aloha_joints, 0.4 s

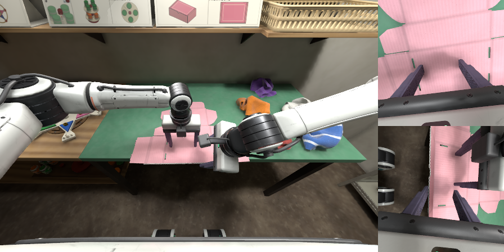R joints 108 36 -118 135 -117 55 21, 374 -57 864, 32 28 -90, 95 -9 31, 66. L joints 88 16 -99 93 83 -80 78, 455 26 815, 7 0 -100, 1 -100 0, 96. Torso joints 315. Base. Head 0 49. Camera 146 0 1281, 66 0 -75, 0 -100 0
[1.528, 0.285, -1.727, 1.623, 1.452, -1.390, 1.370, 0.75, 1.889, 0.624, -2.062, 2.357, -2.036, 0.956, 0.367, 0.52, 0.315, 0.000, 0.000, 0.000, -0.001, 0.848]

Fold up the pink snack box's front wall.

[1.514, 0.288, -1.743, 1.619, 1.443, -1.367, 1.361, 0.75, 1.829, 0.760, -2.090, 2.131, -1.769, 0.680, -0.080, 0.51, 0.314, 0.000, 0.000, 0.000, -0.001, 0.848]
